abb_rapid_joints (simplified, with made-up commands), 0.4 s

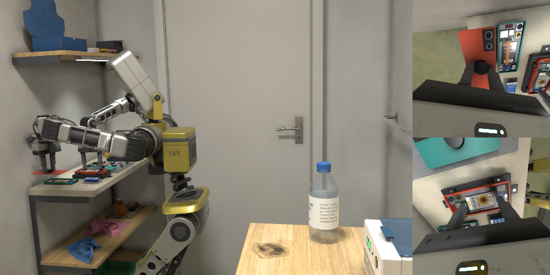R joints 121 36 -119 110 -69 73 -24, 408 -143 53, 0 0 -100, -100 4 0, 70. L joints 105 13 -100 69 106 -89 32, 518 46 86, 0 0 -100, -38 -93 0, 30. Torso joints 323. Base. Camera -481 1592 481, 18 -97 -16, -98 -18 -4
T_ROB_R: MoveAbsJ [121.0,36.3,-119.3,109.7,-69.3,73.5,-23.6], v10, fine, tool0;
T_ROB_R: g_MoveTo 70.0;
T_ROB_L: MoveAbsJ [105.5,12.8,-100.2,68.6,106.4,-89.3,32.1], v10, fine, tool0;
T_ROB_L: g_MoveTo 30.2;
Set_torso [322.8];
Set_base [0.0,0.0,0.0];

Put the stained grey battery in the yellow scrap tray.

T_ROB_R: MoveAbsJ [119.5,36.0,-120.0,110.0,-70.9,72.0,-22.9], v40, fine, tool0;
T_ROB_L: g_MoveTo 20.3;
